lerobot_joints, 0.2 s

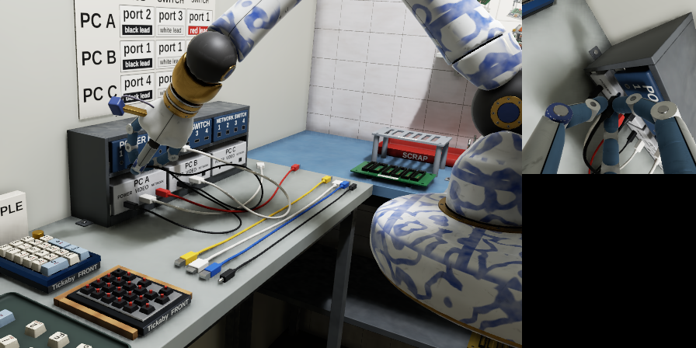R joints -3 38 37 106 92 -40 -19, 600 230 121, 62 -3 -78, 37 -87 33, 8, tips 0 -10 146, 11 7 142, -9 9 146. Torso joints 511. Base. Camera -35 862 383, 50 -82 -29, -84 -54 6
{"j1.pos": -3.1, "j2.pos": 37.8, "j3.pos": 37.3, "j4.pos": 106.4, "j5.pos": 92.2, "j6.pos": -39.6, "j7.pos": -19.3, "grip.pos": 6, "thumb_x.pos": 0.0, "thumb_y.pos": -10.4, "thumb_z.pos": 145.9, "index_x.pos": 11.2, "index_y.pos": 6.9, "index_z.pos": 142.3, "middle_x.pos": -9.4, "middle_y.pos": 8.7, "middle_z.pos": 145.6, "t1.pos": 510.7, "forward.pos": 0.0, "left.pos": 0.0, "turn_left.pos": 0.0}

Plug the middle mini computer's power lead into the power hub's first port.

{"j1.pos": -2.8, "j2.pos": 38.1, "j3.pos": 37.2, "j4.pos": 106.1, "j5.pos": 91.8, "j6.pos": -38.8, "j7.pos": -19.6, "grip.pos": 0, "thumb_x.pos": -0.5, "thumb_y.pos": -0.3, "thumb_z.pos": 140.4, "index_x.pos": 11.3, "index_y.pos": 7.2, "index_z.pos": 142.6, "middle_x.pos": -0.3, "middle_y.pos": -5.6, "middle_z.pos": 137.6, "t1.pos": 510.7, "forward.pos": 0.0, "left.pos": 0.0, "turn_left.pos": 0.0}
